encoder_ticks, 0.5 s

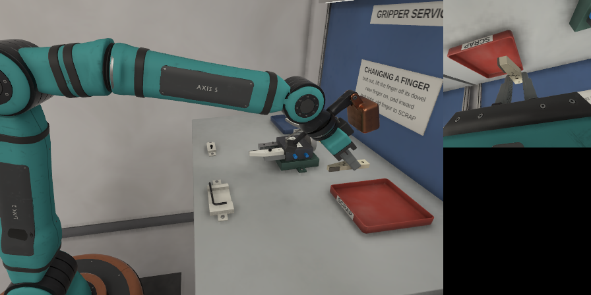R joints 24 12 92 0 35 0, 841 -354 957, 60 -27 -75, 42 91 1, 21. Base. Camera 330 -656 1291, 41 78 -47, 87 -49 -6
2326,2180,3098,2048,2444,2054,21,0,0,2048

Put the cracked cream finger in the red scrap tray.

2375,2243,3069,2089,2406,1988,0,0,0,2048
